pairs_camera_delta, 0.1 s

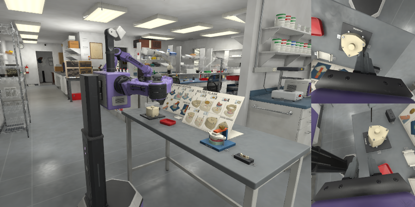R -5 -30 1397, -39 56 73, 84 -11 53, 30. L -75 -87 1625, -1 98 22, -67 -17 72, 4. Base. Camera 471, 1 -98 -22

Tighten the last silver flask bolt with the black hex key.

R: position x=+0 y=+0 z=+0 | L: position x=-2 y=+0 z=+1 rotation rx=+0.0 ry=-4.0 rz=-0.9 grip=-4
